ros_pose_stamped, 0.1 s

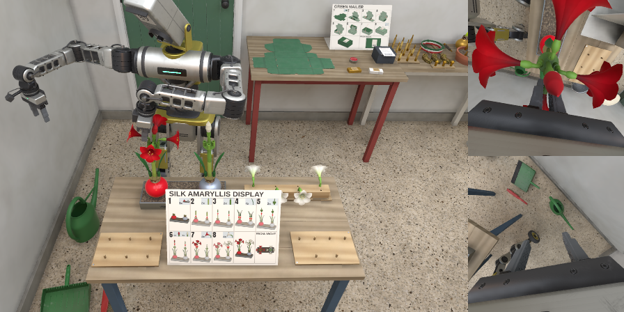R 191 -584 270, 0 0 -100, -45 -89 0, 64. L 369 -51 369, -3 -18 -98, 99 14 -5, 12. Base. Camera 1368 377 1254, -73 -7 -68, -12 99 3
right_pose: {position: {x: 0.1912, y: -0.5844, z: 0.2697}, orientation: {x: -0.973, y: 0.232, z: -0.001, w: 0.000}}
right_gripper: {position: 0.0639}
left_pose: {position: {x: 0.3692, y: -0.0513, z: 0.3693}, orientation: {x: 0.651, y: 0.753, z: -0.079, w: 0.050}}
left_gripper: {position: 0.0116}
base: {forward: 0.0000, left: 0.0000, turn_left: 0.000}

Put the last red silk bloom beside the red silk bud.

left_pose: {position: {x: 0.3784, y: -0.0503, z: 0.3695}, orientation: {x: 0.648, y: 0.754, z: -0.102, w: 0.028}}
left_gripper: {position: 0.0005}
base: {forward: -0.0001, left: 0.0000, turn_left: 0.000}
